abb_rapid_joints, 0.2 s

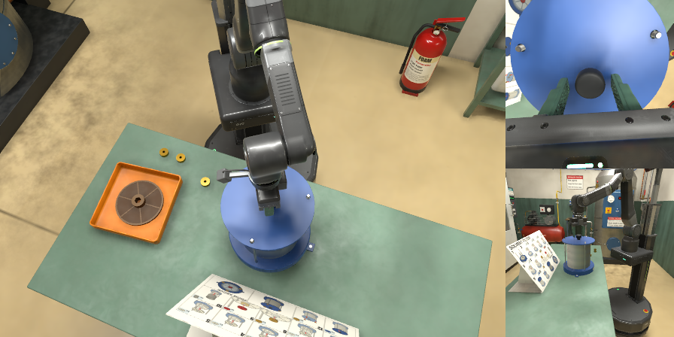R joints -1 29 83 0 68 -85, 541 -56 259, -1 0 -100, -100 6 1, 57. Torso joints 466. Base. Camera 917 -111 1170, -45 4 -89, 20 98 -6
MoveAbsJ [-1.1,29.1,83.3,0.0,67.8,-85.2], vmax, fine, tool0;
g_MoveTo 57.0;
Set_torso [466.3];
Set_base [0.0,0.0,0.0];

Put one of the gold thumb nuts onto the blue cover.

MoveAbsJ [-0.9,26.4,79.8,0.0,74.1,-83.1], vmax, fine, tool0;
Set_base [0.1,-0.1,0.0];
